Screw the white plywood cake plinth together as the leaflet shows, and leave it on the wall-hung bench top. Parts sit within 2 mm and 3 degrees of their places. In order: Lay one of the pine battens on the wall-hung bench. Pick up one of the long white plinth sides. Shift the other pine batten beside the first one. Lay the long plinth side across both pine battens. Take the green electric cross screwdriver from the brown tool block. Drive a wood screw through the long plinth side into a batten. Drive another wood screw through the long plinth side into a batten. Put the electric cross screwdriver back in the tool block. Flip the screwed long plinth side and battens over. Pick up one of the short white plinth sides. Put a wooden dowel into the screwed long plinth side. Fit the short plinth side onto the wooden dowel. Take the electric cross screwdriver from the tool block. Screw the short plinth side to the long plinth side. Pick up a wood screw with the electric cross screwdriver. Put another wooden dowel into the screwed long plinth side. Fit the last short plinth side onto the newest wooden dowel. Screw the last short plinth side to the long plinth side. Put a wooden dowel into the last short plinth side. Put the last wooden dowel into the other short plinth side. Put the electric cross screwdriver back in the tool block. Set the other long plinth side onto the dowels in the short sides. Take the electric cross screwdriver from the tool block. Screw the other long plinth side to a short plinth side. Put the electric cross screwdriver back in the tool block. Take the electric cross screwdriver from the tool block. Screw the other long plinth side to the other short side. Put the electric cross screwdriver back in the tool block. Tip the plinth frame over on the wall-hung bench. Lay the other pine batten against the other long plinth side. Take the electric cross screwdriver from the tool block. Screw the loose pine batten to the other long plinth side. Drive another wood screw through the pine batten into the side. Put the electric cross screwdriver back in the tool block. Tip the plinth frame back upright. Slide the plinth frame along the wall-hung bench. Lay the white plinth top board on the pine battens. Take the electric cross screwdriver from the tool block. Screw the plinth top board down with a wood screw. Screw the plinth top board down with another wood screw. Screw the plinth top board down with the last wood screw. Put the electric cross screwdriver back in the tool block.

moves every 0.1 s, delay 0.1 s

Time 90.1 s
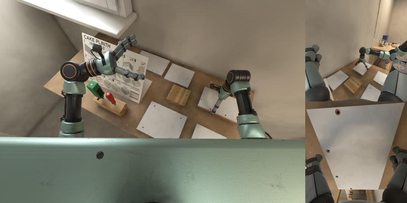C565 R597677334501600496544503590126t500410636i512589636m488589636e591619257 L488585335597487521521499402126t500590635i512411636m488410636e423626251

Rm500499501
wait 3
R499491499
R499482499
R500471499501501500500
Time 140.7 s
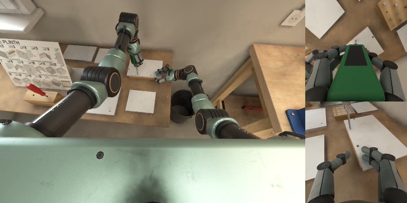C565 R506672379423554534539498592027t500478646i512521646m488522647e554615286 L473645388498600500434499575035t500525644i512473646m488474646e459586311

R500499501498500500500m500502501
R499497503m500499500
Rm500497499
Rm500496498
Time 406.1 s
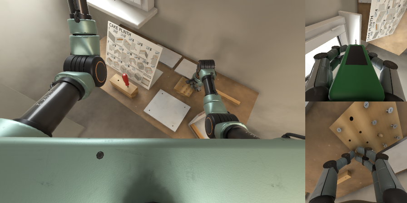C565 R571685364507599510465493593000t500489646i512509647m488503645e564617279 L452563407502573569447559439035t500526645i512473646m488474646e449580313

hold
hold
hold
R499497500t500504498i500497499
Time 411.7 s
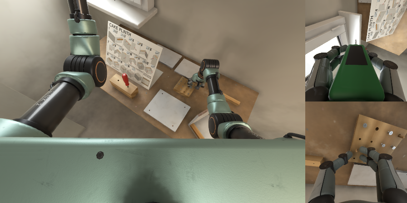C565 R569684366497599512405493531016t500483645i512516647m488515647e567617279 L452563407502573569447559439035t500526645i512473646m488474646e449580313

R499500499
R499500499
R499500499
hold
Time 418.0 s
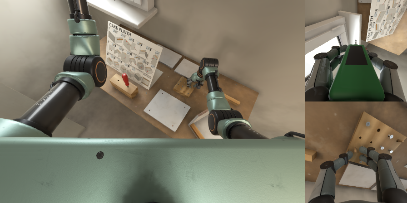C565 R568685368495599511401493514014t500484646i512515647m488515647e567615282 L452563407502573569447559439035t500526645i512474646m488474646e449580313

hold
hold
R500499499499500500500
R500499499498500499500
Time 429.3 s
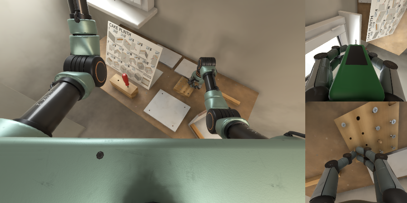C565 R570685366503600507441496581000t500493646i512507647m488507646e565615283 L452563407502573569447559439035t500526645i512474646m488474646e449580313

Rm500500499
Rt500504498i500496498m500498499
hold
Rt500503499
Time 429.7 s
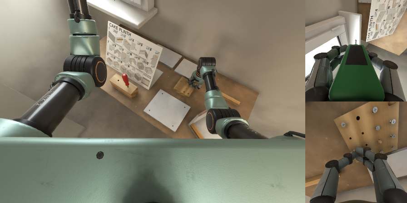C565 R570685366503600507441496581000t500494645i512507647m488506646e564615283 L452563407502573569447559439035t500526645i512474646m488474646e449580313

Ri500497499
hold
hold
hold
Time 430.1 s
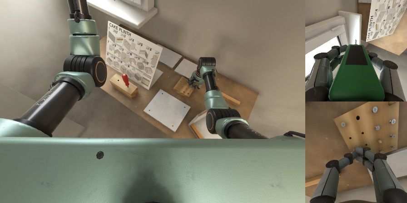C565 R570685366503600507441496581000t500495645i512506646m488505646e565615283 L452563407502573569447559439035t500526645i512474646m488474646e449580313

hold
hold
hold
hold
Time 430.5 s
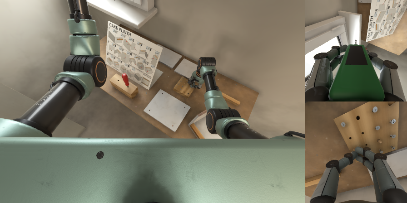C565 R570685366503600507441496581000t500496645i512506646m488505646e565615283 L452563407502573569447559439035t500526645i512474646m488474646e449580313

hold
hold
hold
hold
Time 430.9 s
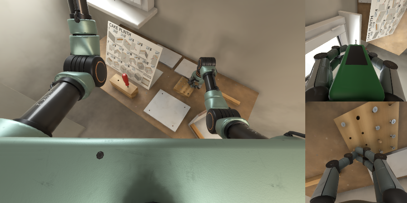C565 R570685366503600507441496581000t500496645i512506646m488505646e564615283 L452563407502573569447559439035t500526645i512474646m488474646e449580313

hold
hold
hold
hold
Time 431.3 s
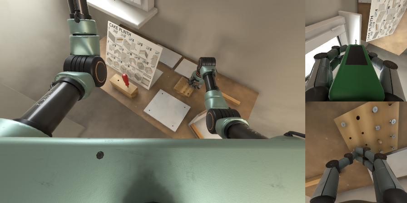C565 R570685366503600507441496581000t500496645i512506646m488505646e564615283 L452563407502573569447559439035t500526645i512474646m488474646e449580313

hold
Rm500499499
Rt500497500i500502500m500503500
Rt500491500i500507500m500508500
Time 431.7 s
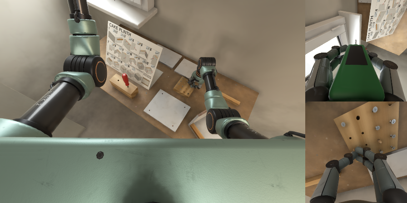C565 R570685366503600507441496581000t500496645i512506646m488505646e564615283 L452563407502573569447559439035t500526645i512474646m488474646e449580313

Rt500488501i500510500m500510501
Rt500489501
Rt500494501
Rt500498500
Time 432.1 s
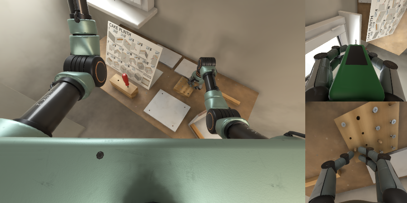C565 R570685366503600507441496581014t500484646i512515646m488515647e565615283 L452563407502573569447559439035t500526645i512474646m488474646e449580313

hold
hold
R500497499
R500496498
R500494498
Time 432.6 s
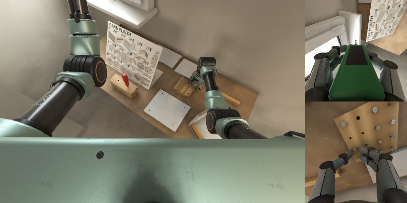C565 R570684366503600507441496581016t500483646i512516646m488516647e564615283 L452563407502573569447559439035t500526645i512474646m488474646e449580313

R500493498
R500493499
R500493499
R500493499
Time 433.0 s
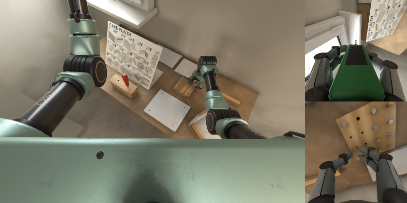C565 R570682366503600507441496581016t500483645i512516646m488516647e565615283 L452563407502573569447559439035t500526645i512474646m488474646e449580313

R500495498
hold
hold
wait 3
R499495500
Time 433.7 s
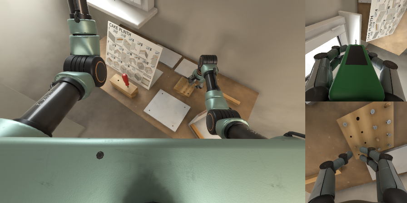C565 R570681366503600507441496581016t500483645i512516646m488516647e565615282 L452563407502573569447559439035t500526645i512474646m488474646e449580313

R497493501500498500500
R493494503500493500500
R490497505500489500500
R488498507500485500500
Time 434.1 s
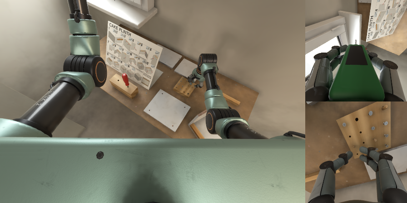C565 R568679367502600507438496578016t500483645i512516646m488516647e564614283 L452563407502573569447559439035t500526645i512474646m488474646e449580313

R486499508500483500500
R485499509500483500500
R485498509500483500500
R487498508500484500500
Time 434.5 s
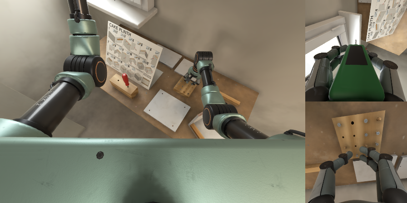C565 R562679371501600507421496561016t500483645i512516646m488516647e561612287 L452563407502573569447559439035t500526645i512474646m488474646e449580313

R488499507501485500500
R490502505501489500500
R494505502500493500500
R498507500
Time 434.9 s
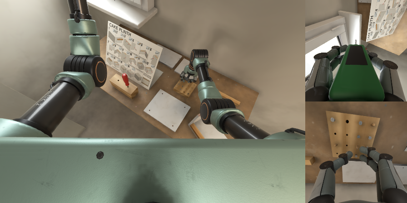C565 R557680375499600507410496543016t500483645i512516646m488516647e558609291 L452563407502573569447559439035t500526645i512474646m488474646e449580313

R499507499
R500506498
R500503499
hold
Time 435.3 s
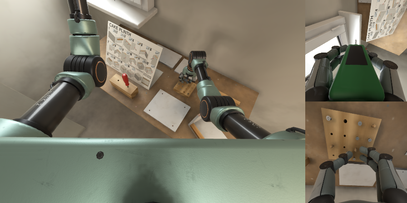C565 R557683375499600507409496541016t500483645i512516646m488516647e558607293 L452563407502573569447559439035t500526645i512474646m488474646e449580313

hold
hold
hold
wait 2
R500499498
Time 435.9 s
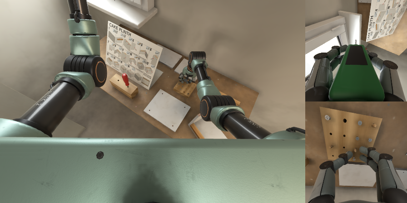C565 R557684375499600507409496541016t500483645i512516646m488516647e558607293 L452563407502573569447559439035t500526645i512474646m488474646e449580313

R500500498
hold
R500500499
hold
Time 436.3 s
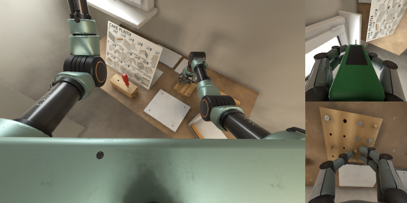C565 R557684375499600507409496541016t500483645i512516646m488516647e558607293 L452563407502573569447559439035t500526645i512474646m488474646e449580313

R501499498
hold
R500499498
hold
hold
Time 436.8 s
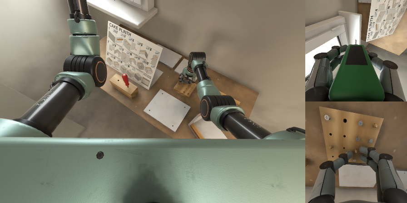C565 R557685375499600507409496541016t500483645i512516646m488516647e558607293 L452563407502573569447559439035t500526645i512474646m488474646e449580313

hold
hold
hold
hold
R500499498
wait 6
R500499497
hold
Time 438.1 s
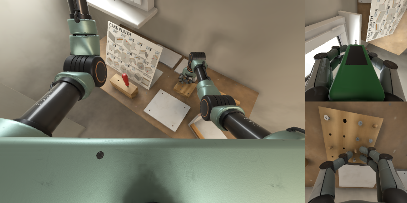C565 R557685375499600507409496541016t500483645i512516646m488516647e558607293 L452563407502573569447559439035t500526645i512474646m488474646e449580313

hold
hold
hold
hold
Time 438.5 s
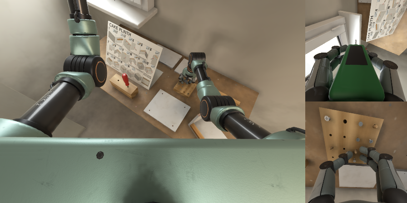C565 R557685375499600507409496541016t500483645i512516646m488516647e558607293 L452563407502573569447559439035t500526645i512474646m488474646e449580313

hold
hold
hold
hold
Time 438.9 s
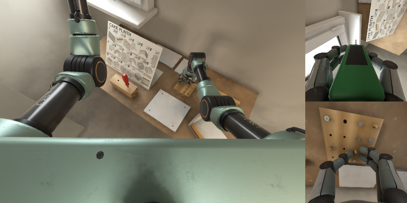C565 R557685375499600507409496541016t500483645i512516646m488516647e558607293 L452563407502573569447559439035t500526645i512474646m488474646e449580313

hold
hold
Rt500499500
hold
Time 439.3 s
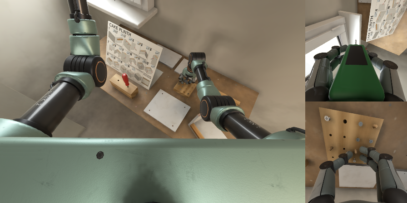C565 R557685375499600507409496541016t500483645i512516646m488516647e558607293 L452563407502573569447559439035t500526645i512474646m488474646e449580313

hold
hold
hold
hold
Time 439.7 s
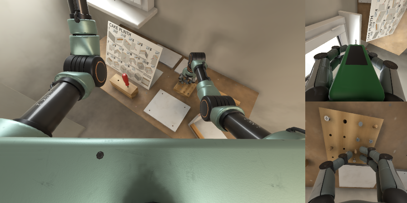C565 R557685375499600507409496541016t500483645i512516646m488516647e558607293 L452563407502573569447559439035t500526645i512474646m488474646e449580313

hold
hold
hold
hold
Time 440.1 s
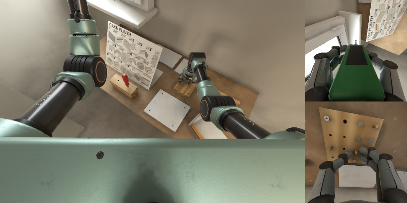C565 R557685375499600507409496541016t500483645i512516646m488516647e558607293 L452563407502573569447559439035t500526645i512474646m488474646e449580313

hold
hold
Rt500500501
hold
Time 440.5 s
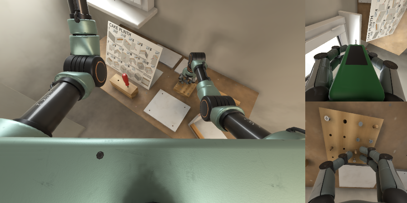C565 R557685375499600507409496541016t500483645i512516646m488516647e558607293 L452563407502573569447559439035t500526645i512474646m488474646e449580313

hold
hold
hold
hold
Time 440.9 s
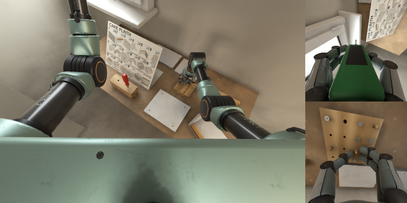C565 R557685375499600507409496541016t500483646i512516646m488516647e558607293 L452563407502573569447559439035t500526645i512474646m488474646e449580313

Rt500500499
hold
hold
hold
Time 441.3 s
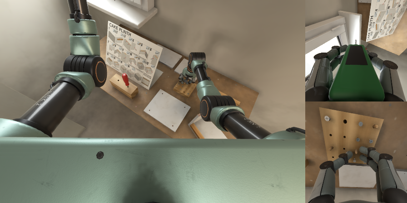C565 R557685375499600507409497541016t500483645i512516646m488516647e558607293 L452563407502573569447559439035t500526645i512474646m488474646e449580313

hold
hold
hold
hold
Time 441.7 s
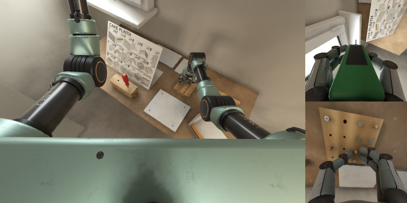C565 R557685375499600507409496541016t500483645i512516646m488516647e558607293 L452563407502573569447559439035t500526645i512474646m488474646e449580313

R500498499
hold
hold
hold
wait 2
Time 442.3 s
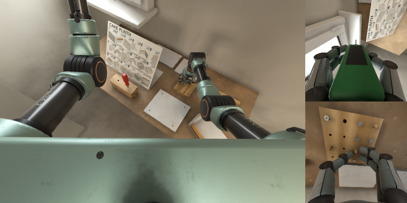C565 R557685375499600507409496541016t500483645i512516646m488516647e558607293 L452563407502573569447559439035t500526645i512474646m488474646e449580313

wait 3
Rt500504500i500496500m500495500
hold
Rt500504500i500496500m500495500
Rt500504500i500495500m500494499
Rt500504500m500494500
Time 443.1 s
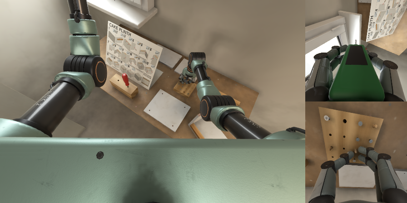C565 R557685375499600507409496541008t500487645i512512646m488511647e558607293 L452563407502573569447559439035t500526645i512474646m488474646e449580313

Rt500504500i500495500m500495500
Rt500504500i500495500m500496500
Rt500504500i500495500
Rt500501499i500499499
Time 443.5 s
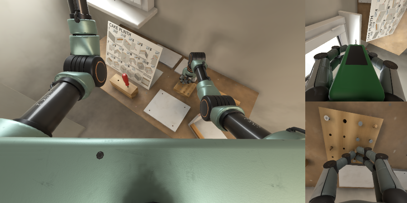C565 R557685375499600507409496541000t500491645i512508647m488506647e558607293 L452563407502573569447559439035t500526645i512474646m488474646e449580313

Rt500503498i500497498m500497499
hold
Rt500504498i500495498m500497498
Rt500504499m500498499
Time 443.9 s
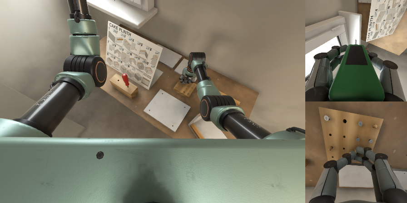C565 R557685375499600507409496541000t500492645i512508647m488503646e558607293 L452563407502573569447559439035t500526645i512474646m488474646e449580313

hold
hold
hold
hold
